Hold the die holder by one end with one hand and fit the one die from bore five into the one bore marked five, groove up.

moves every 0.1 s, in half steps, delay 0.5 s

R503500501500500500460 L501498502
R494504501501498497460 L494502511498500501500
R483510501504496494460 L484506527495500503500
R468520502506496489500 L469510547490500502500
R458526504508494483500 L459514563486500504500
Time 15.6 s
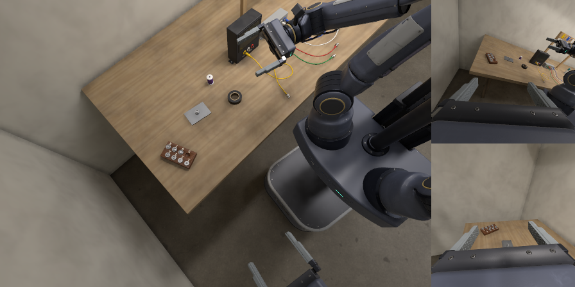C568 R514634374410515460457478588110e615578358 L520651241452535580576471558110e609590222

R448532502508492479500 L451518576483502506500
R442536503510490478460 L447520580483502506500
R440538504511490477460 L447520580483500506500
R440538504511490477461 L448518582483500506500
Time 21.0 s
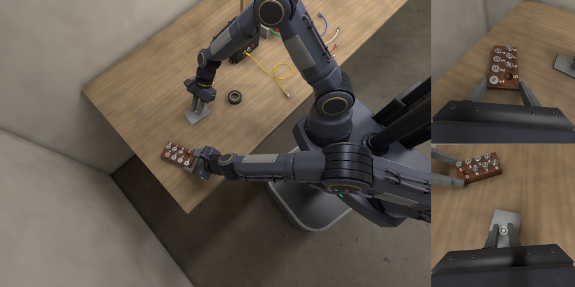C568 R463702368466583456422500562018e531593378 L458704316431564532543500591070e562621282

R498444477500482500500
R495444456500474500500
R491458438500466500500
R489478428498462501500
R488492422498462501500
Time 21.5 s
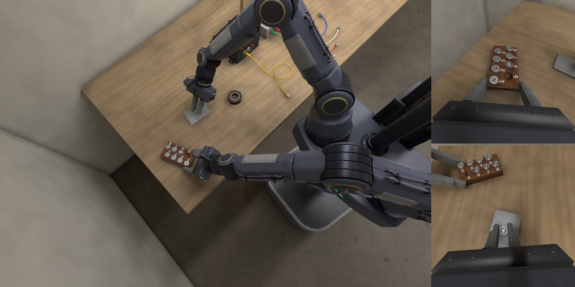C568 R463701368466583456421500561018e531593378 L458704316431564532543500590070e562621282

R488496422500462500500
R490496421501462502500
R490496427499464503500
R491498434498466501500
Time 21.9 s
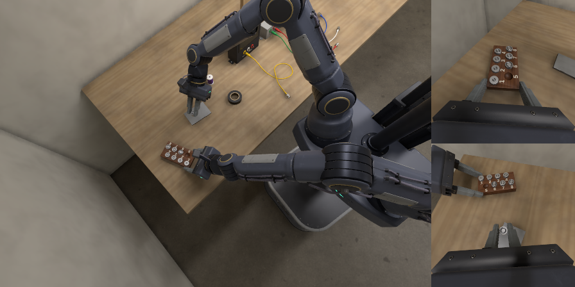C568 R461690357476583450410500543018e534590374 L458704316431564532543500590070e562621283

R492500440500470500500
R492504449500478500500
R494506454500484500500
R498510468500490500500
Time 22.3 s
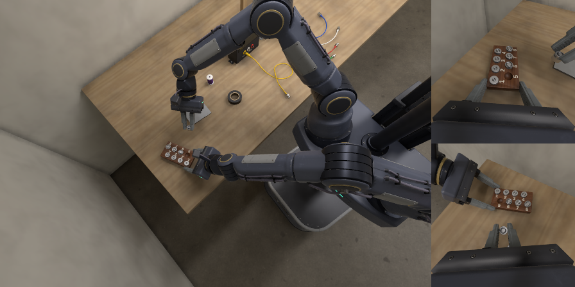C568 R458690341491583445401500516018e527593370 L458704316431564533543500590070e562621282

R501510478498494501500
R501508488
R500502496501500502500
hold
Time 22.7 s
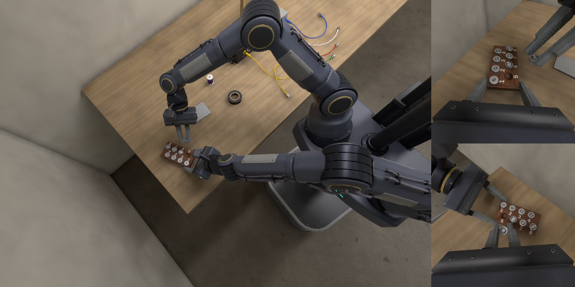C568 R456690330501583444400500498018e521598365 L458704316431564532543500590070e562621283

hold
R503498501
hold
hold
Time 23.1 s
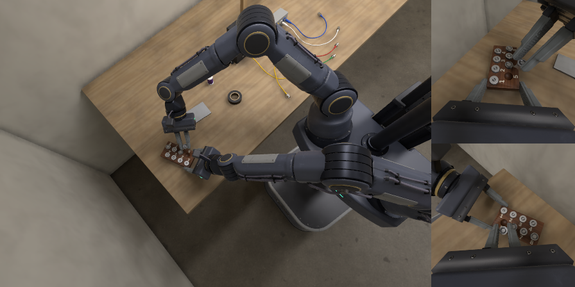C568 R455693325504582444400500492018e518601363 L458704316431564532543500591070e562621283

R503504483
R504512470
R503520468
R503524479
R504520489
R505514496
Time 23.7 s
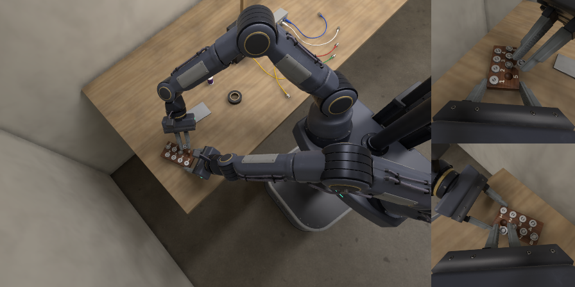C568 R455693325504583444400500492018e518601363 L458704316431564532543500591070e562621283

hold
R502502499
hold
hold
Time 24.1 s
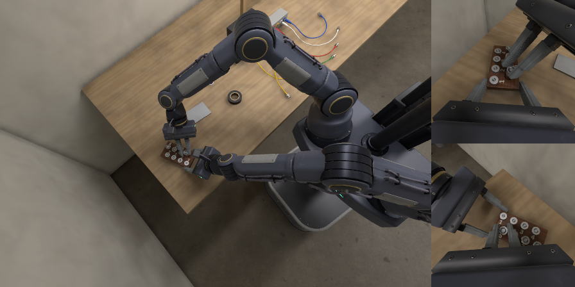C568 R455697319504583444400500492018e516603360 L458704316431564532543500590070e562621283

R503496501
hold
hold
hold
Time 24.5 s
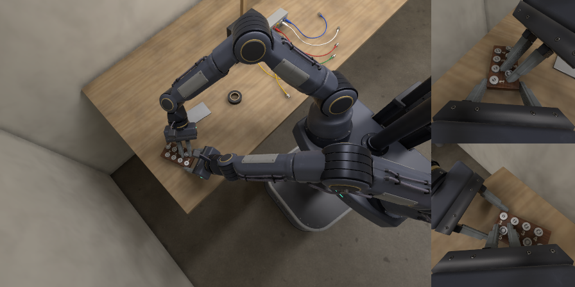C568 R455699319504583444400500492018e515603360 L458704316431564532543500591070e562621283

R502500499
R502502499
R502504499
R502504499
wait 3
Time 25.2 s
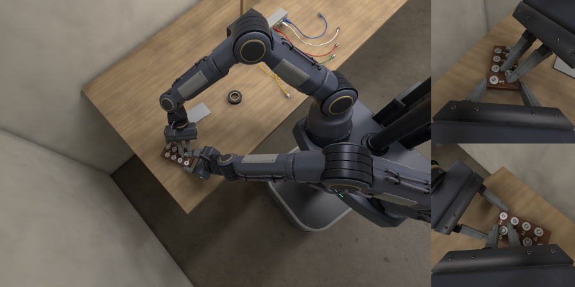C568 R455700319504583444400500492018e515604360 L458704316431564532543500591070e562621283

R503498501500498500510
R503498501500500500505
R502498499500500500500
hold
R504490498 L504498500500500500530
R504478500
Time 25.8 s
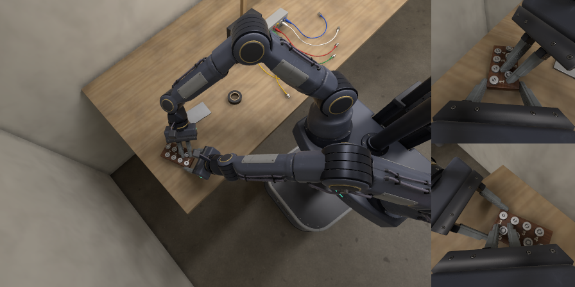C568 R455701319504583444400500492018e515604360 L458704316431564532543500591070e562621283

R504460503
R501444506
R501432513500500500527 L502498499
R500428520
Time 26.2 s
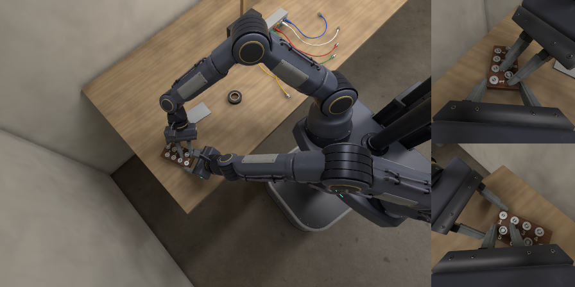C568 R455701319505583444400500492025e515604360 L458704316431564532543500591070e562621283

R501430522 L509490496
R502438519 L520476491
R501446517 L528458485
R501456513 L534444484
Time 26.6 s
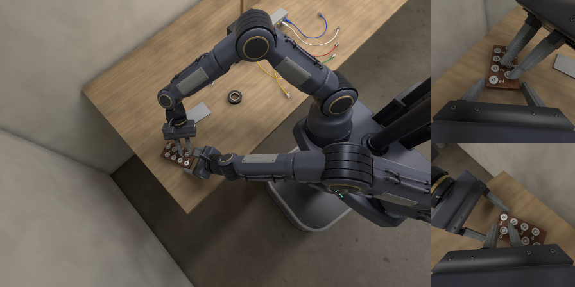C568 R455695319505583444400500492023e518601361 L458704316431564532542500591082e562621283

R502470508 L533438485
R502484504 L530438488
L524446489
L518452492
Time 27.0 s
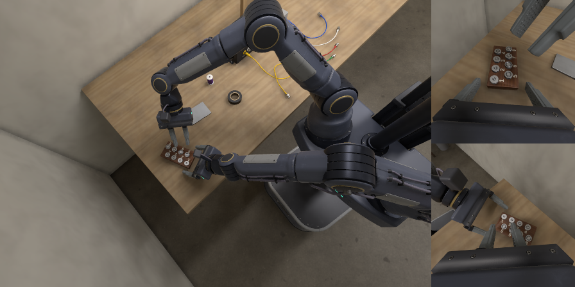C568 R455679324504583444400500492039e523596362 L460702315431564532542500591100e563618281

L515466493
L510484498
hold
hold
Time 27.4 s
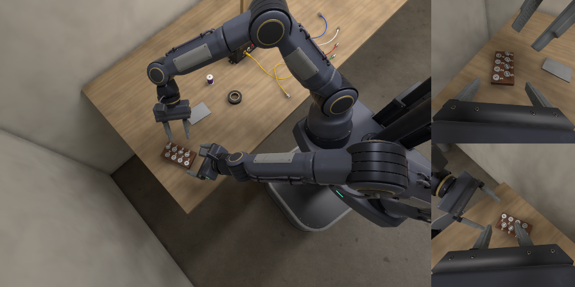C568 R455673326505583444400500492050e525594363 L466690312431564532542500591100e569607278

hold
L502498499
hold
hold
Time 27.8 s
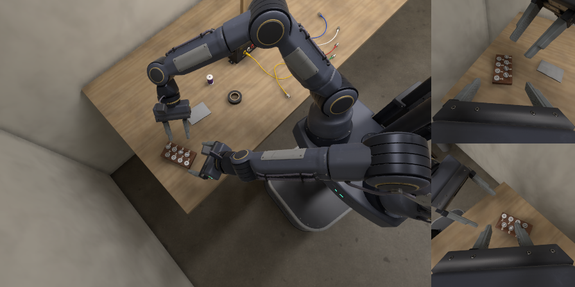C568 R455673326505583444400500492050e525594363 L469683311431564532542500591100e573601279

hold
hold
hold
hold
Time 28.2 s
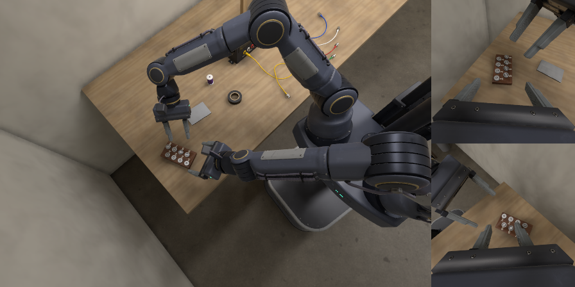C568 R455673326505583444400500492050e525594363 L468683311431564532543500591100e573602280

hold
hold
hold
hold
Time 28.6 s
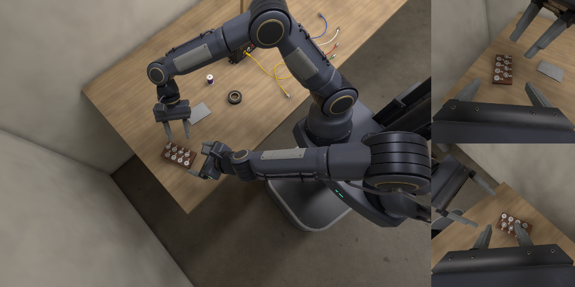C568 R455673326505583444400500492050e525594363 L468683311431564532543500591100e573602280

done
